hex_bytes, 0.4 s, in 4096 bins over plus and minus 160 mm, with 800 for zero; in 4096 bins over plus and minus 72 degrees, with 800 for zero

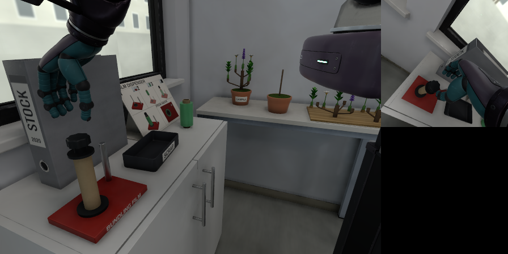R -218 110 368, 0 100 0, -94 0 34, 52, tips 15 15 124, 21 81 126, 4 82 126, -12 82 122, -28 84 109. Base. Camera 344, 0 36 93, 100 1 0

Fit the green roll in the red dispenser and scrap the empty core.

7FD7EF86E7FA805B9A7158018028018008087F3800805800800800800800800800800800800
